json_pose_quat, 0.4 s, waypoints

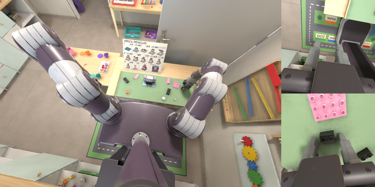R 458 -357 35, -1 1 -100, 97 -26 -1, 49. L 232 388 209, 0 0 -100, 0 -100 0, 36. Base. Camera -2 9 898, 36 6 -93, 16 -99 0
{"right": {"position": [0.458, -0.357, 0.035], "rotation": [0.005, -0.794, -0.608, 0.003], "gripper": 0.049}, "left": {"position": [0.232, 0.388, 0.209], "rotation": [0.001, 1.000, -0.002, -0.002], "gripper": 0.036}, "base": [0.000, 0.000, 0.000]}

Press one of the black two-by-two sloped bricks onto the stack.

{"right": {"position": [0.458, -0.357, 0.028], "rotation": [0.003, -0.794, -0.608, 0.001]}, "left": {"rotation": [-0.002, 1.000, -0.006, 0.001]}, "base": [0.000, -0.001, 0.000]}
